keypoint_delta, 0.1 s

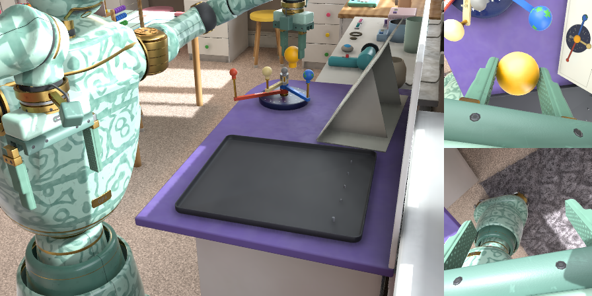R -251 376 633, 0 100 0, -60 0 -80, 110. L 186 461 1455, 1 100 -2, 75 -2 -66, 47. Base. Camera 671, -2 47 88, 100 5 0

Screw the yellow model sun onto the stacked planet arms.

R500500500 L498497555498501513504501492 B500500500
